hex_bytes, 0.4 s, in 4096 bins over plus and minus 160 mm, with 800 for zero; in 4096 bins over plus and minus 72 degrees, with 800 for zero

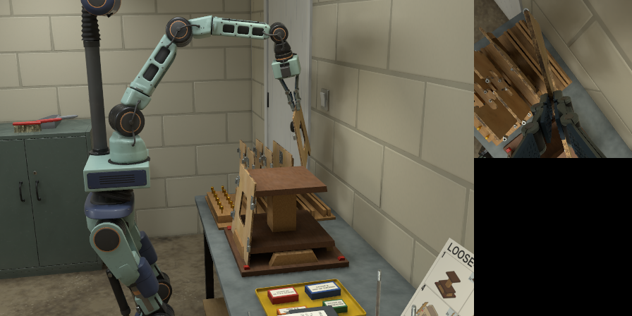R 215 302 1963, 24 96 15, 95 -20 -22, 6. Base. Camera 742, 0 25 97, 100 2 0

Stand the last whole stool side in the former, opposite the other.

4D17733C77D0839B55FFF800800800
